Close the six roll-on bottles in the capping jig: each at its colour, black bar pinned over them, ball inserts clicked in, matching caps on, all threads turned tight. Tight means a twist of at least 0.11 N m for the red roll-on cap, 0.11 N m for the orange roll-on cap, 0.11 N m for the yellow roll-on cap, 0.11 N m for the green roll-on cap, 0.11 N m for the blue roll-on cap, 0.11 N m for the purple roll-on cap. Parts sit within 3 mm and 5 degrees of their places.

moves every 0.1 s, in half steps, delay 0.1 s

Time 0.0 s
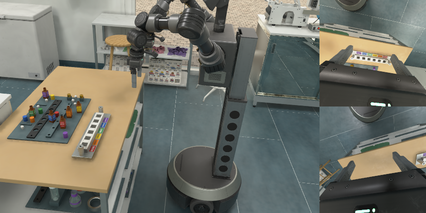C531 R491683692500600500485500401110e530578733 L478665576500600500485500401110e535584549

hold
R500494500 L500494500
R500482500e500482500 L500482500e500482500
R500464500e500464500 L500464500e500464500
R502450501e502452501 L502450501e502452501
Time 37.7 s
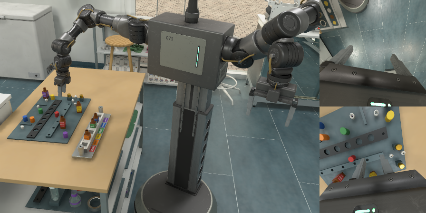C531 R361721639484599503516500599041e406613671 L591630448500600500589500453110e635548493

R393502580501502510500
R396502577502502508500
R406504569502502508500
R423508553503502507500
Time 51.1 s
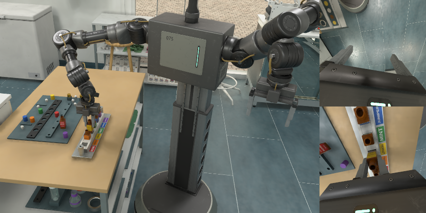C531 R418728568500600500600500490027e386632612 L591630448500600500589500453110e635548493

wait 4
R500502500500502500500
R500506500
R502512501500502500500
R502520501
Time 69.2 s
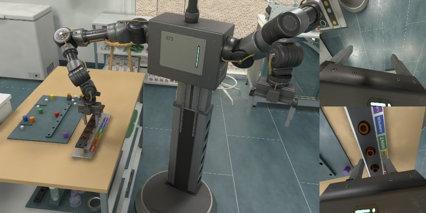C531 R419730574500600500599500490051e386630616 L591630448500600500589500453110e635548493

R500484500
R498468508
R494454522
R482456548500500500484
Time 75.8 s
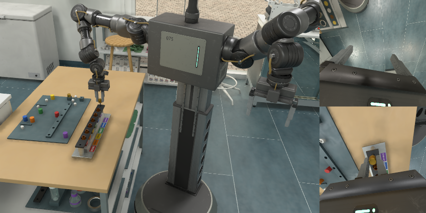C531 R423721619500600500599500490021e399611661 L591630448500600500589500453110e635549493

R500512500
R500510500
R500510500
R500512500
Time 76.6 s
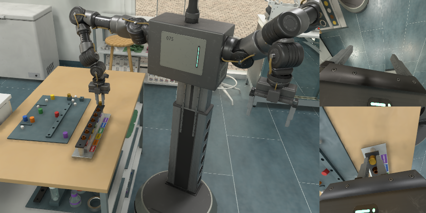C531 R423725619500600500599500490021e397613659 L591630448500600500589500453110e635549493

R500518500
R500520500
R500520500
R500520500
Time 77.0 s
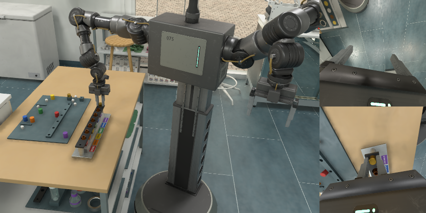C531 R423727619499600500599501490021e397614658 L591630448500600500589500453110e635549493

R500524500
R500524500
R497502501500500500500
hold
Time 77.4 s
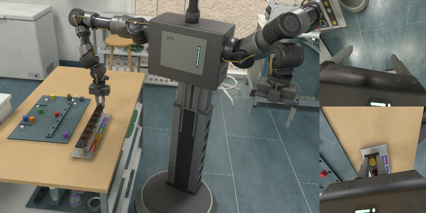C531 R424728619500600500599500490021e396615657 L591630448500600500589500453110e635549493

hold
hold
hold
hold
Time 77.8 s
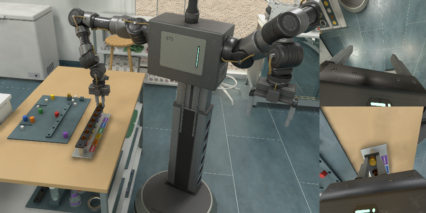C531 R423728619500600500599500490021e397615657 L591630448500600500589500453110e635549493

R500502500500500500510
hold
hold
hold
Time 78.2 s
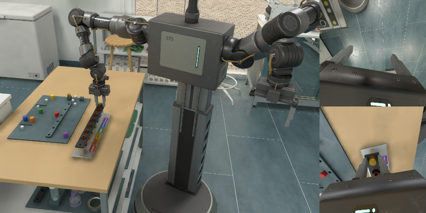C531 R423728619500600500599500490031e397615657 L591630448500600500589500453110e635549493

R500500500
R499484502
R499466502
R484460511500498500500
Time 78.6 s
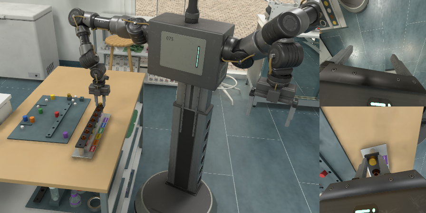C531 R423727619500600500599500490031e397614658 L591630448500600500589500453110e635549493

R465468526500496500504
R437484546500494500500
R415502563500494500500
R401514573500492500500e533472539
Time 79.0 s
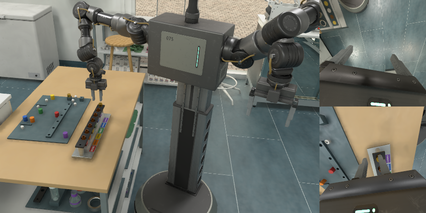C531 R417721624500600500600500492035e402607666 L591630448500600500589500453110e635549493

R397518575500490500500e524488526
R395520576500488500500
R397520575502488501500
R396518574501488503500
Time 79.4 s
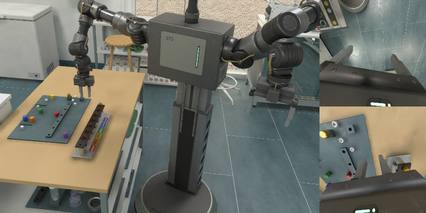C531 R396725639501600500600499499035e407603671 L591630448500600500589500453110e635549493

R398518574499488502500
R403520570500490500500
R415520563502492501500
R438522544
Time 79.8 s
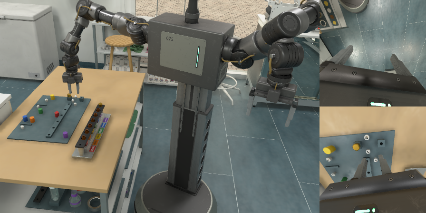C531 R375728654500600500600500507035e404605668 L591630448500600500589500453110e635549493

R462522528
R481516512
R494506506
R502500501500498500500
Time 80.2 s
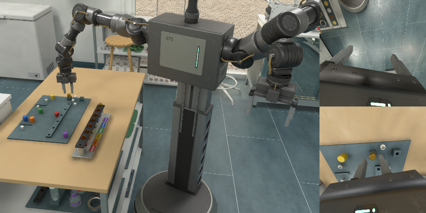C531 R366733661500600500600500509035e401609664 L590630448500600500589500453110e635549493

hold
R500500500
hold
hold
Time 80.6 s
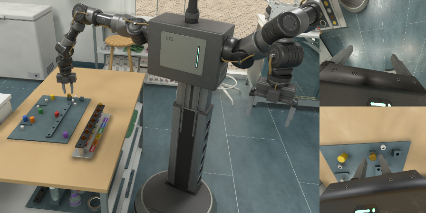C531 R366733661500600500599500510035e401610664 L591630448500600500589500453110e635549493

R501512498
R503524499
R503528499
R500524500
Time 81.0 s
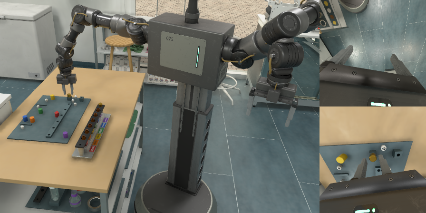C531 R366735661500600500599500510035e400611662 L591630448500600500589500453110e635549493

hold
R500504500
hold
R502500501500500500477
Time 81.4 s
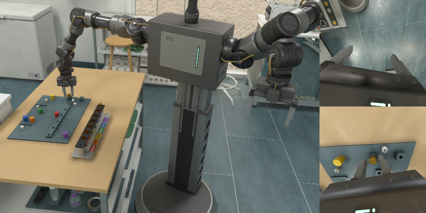C531 R366738661500600500599500510035e398613660 L590630448500600500589500453110e635549493

hold
hold
hold
hold
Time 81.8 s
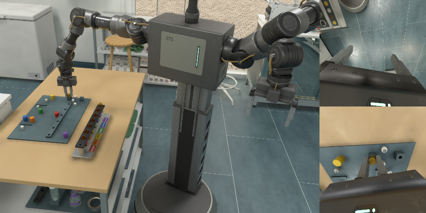C531 R366738661500600500599500510021e398613660 L591630448500600500589500453110e635549493

hold
R500470500
R500444496e527464540
R509438477
R519452450
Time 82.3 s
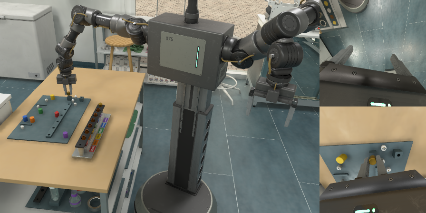C531 R366733661500600500599500510021e401610664 L590630448500600500589500453110e635549493

R531468418500500500500
R538480392
R544488379
R547490374
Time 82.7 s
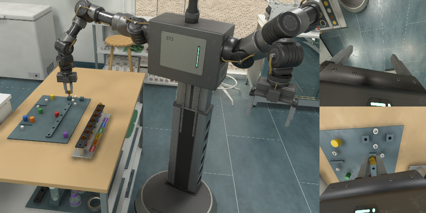C531 R372725646499600500600501510021e403606667 L591630448500600500589500453110e635549493

R547490374500498500500
R546490376
R545490377
R545492377
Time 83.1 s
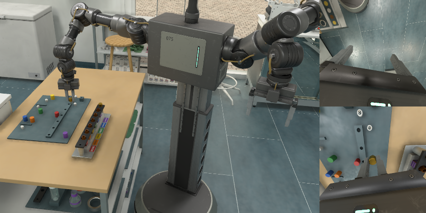C531 R381723620499600500599501511021e398610660 L591630448500600500589500453110e635549493

R547492374
R546490376501498498500
R546490376
R546490376500498500500e469538394
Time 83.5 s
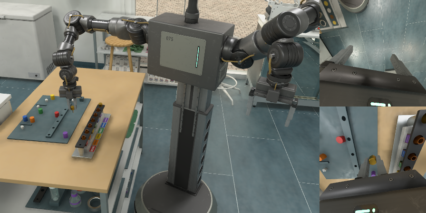C531 R390721595500600500599500511021e391618646 L591630448500600500589500453110e635549493

R546490378e475532388
R546490378e481526378
R548490377500498500500
R546490376e495516370
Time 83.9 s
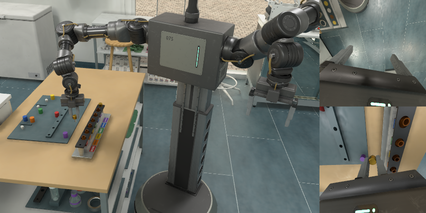C531 R399720570500600500599500512021e386626623 L591630448500600500589500453110e635548493

R545490377e503492361
R546492378e510476361
R540494389e518476375
R536502403498498499500e524494395
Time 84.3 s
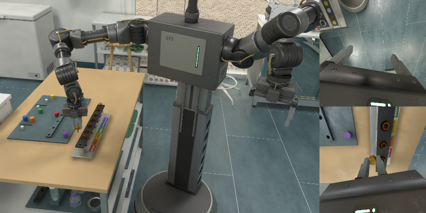C531 R409718545500600500599500513021e386625595 L591630448500600500589500453110e635548493

R525512433e520508433
R516520463e514512462
R507516485
hold
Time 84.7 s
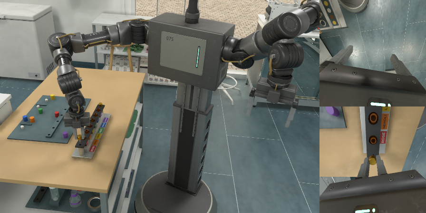C531 R414720530500600500599500514021e390626579 L591630448500600500589500453110e635549493

R500500500
hold
hold
hold
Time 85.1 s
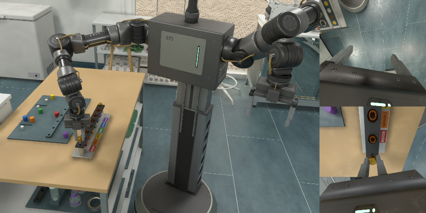C531 R414721529500600500599500514021e391626579 L591630448500600500588500453110e635548493

hold
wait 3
R499502502
R497504501
R497508501
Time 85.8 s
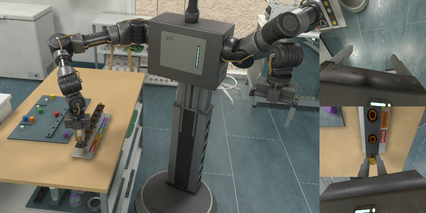C531 R414721529500600500599500514021e390626579 L591630448500600500589500453110e635548493

R499510502
R502510501
R502510501
R500512500
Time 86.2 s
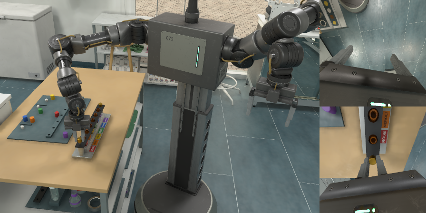C531 R414723529500600500599500514021e391627579 L591630448500600500589500453110e635548493

R500512500
R499514502
R499516502
R497516501
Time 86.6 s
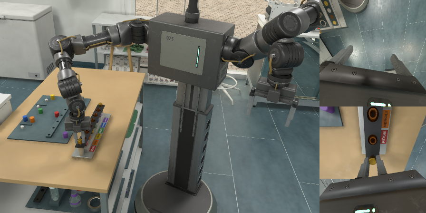C531 R414725529500600500599500514021e391628578 L591630448500600500589500453110e635548493

R499514502
R499516502
R499520502
R497524501
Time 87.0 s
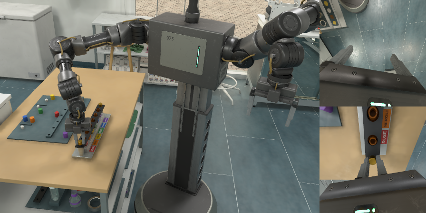C531 R414726529500600499599500513021e391629578 L591630448500600500589500453110e635548493

R497524501
R499522502
R499528502
R499532502
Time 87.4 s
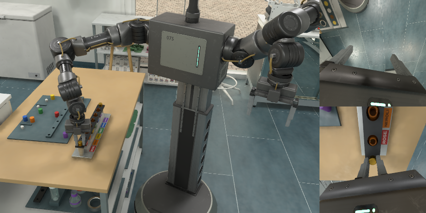C531 R414728529500600499599500514021e392630578 L591630449500600500588500453110e635548493

R497502498
R497502501
hold
hold
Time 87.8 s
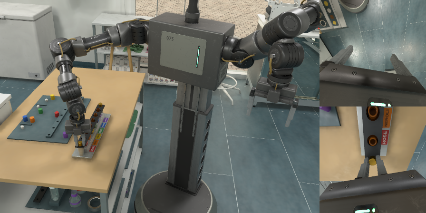C531 R414728529500600500599500514021e392631578 L591630448500600500589500453110e635549493

hold
hold
R498500499
hold
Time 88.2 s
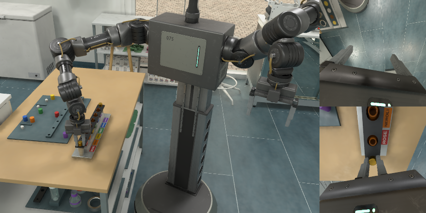C531 R414728529500600500599500514021e392631578 L591630448500600500589500453110e635548493

hold
hold
R500500500500500500500
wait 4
R500500500500500500510
hold
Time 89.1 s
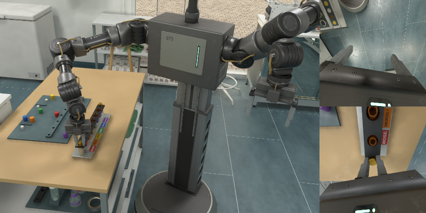C531 R414728529500600500599500514021e392631578 L591630448500600500589500453110e635548493

hold
hold
R500492500
R499472502
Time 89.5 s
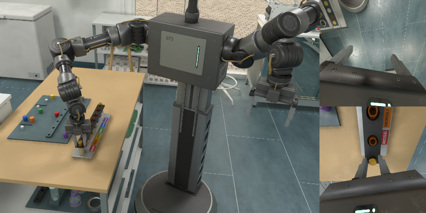C531 R414728529500600500599500514031e392631578 L591630448500600500589500453110e635548493

R494460513
R487462537
R478476566502500501500
R468494598
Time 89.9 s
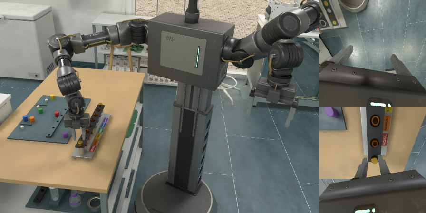C531 R413721534500600500599500514031e390627582 L591630448500600500589500453110e635548493

R462508620
R458514629
R458514629
R458516629
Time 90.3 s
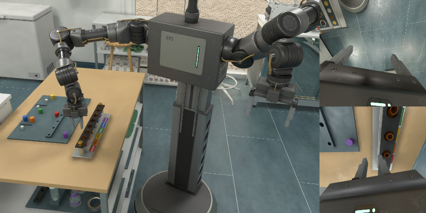C531 R405723558500600500599500514031e385626604 L591630448500600500588500453110e635548493

R458516629
R458516629
R458514629
R457514628
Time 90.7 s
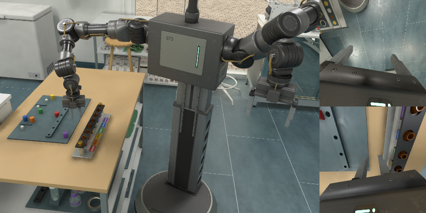C531 R396726584500600501599500514031e387623630 L591630448500600500589500453110e635548493

R458514626
R458514626
R458514629
R458514629e538474572 Le498500499
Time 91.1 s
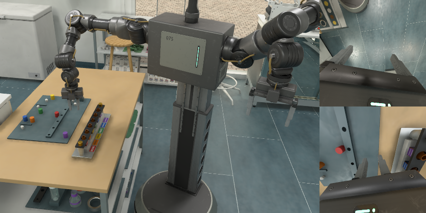C531 R388729610500600501599500514031e393617651 L591630448500600500589500453110e635548493

R459516628
R458516626
R460514623
R462516612
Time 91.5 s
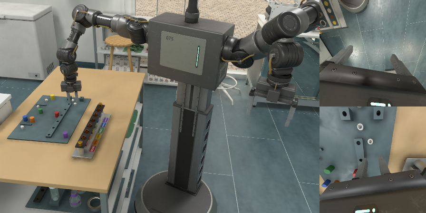C531 R379732636500600500599500514031e400612663 L591630448500600500589500453110e635549493

R470518592
R477520564
R488518535
R494510513
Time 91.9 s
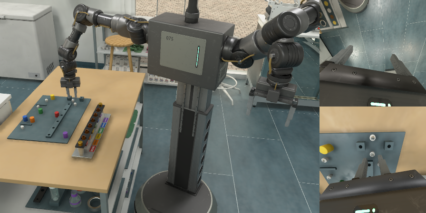C531 R374736653500600500599500514031e402611665 L591630448500600500589500453110e635549493

hold
hold
hold
hold
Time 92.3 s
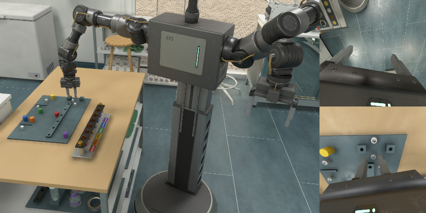C531 R373737654500600500599500514031e401612664 L591630448500600500589500453110e635549493

R502512501
R503524499
R501528498
R500522500
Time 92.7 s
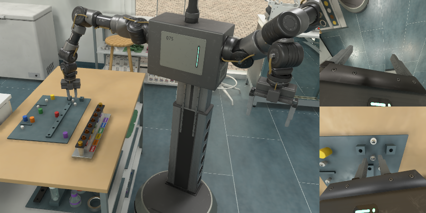C531 R374740654500600500599500514031e400613663 L591630448500600500589500453110e635549493

R500512500
hold
R500500500499500502500
R502500501499500502477
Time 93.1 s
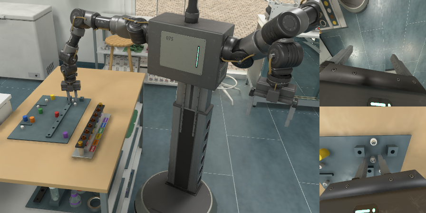C531 R374742654500600501599500514031e398615660 L591630448500600500589500453110e635548493

hold
hold
hold
hold
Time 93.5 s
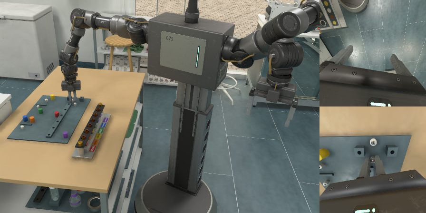C531 R374742654499600500599501514015e399614661 L591630448500600500589500453110e635548493

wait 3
R498488499
R503474495e508480514 Le498500499
R518458478
R535452458
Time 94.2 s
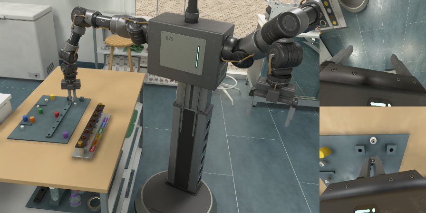C531 R374739653499600500599501514015e400613662 L590630448500600500589500453110e635548493

R557456427
R574464407
R582470398
R581472395
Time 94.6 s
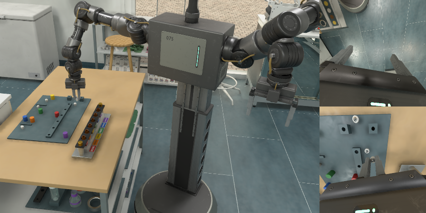C531 R386730638499600500599501514015e403608666 L591630448500600500589500453110e635548493

R581472395
R583472396
R583472396
R583472396
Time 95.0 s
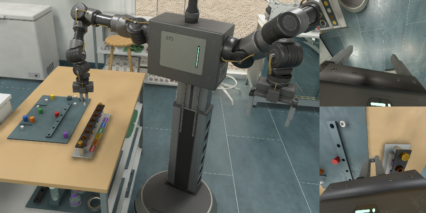C531 R403724617499600500599501514015e399610662 L591630448500600500589500453110e635548493

R577476402
R567484414
R549496436
R531506461
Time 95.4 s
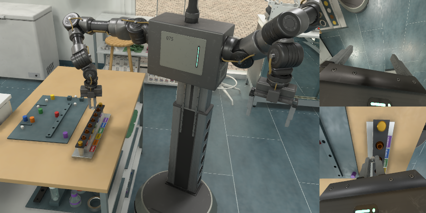C531 R418720598499600500599501514015e391619646 L591630448500600500589500453110e635548493

R516506482
hold
hold
R500500500
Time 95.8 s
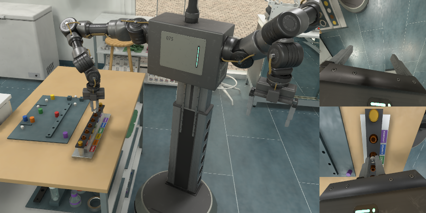C531 R421721594499600500599501514015e389624638 L591630448500600500588500453110e635548493

hold
hold
hold
hold
hold
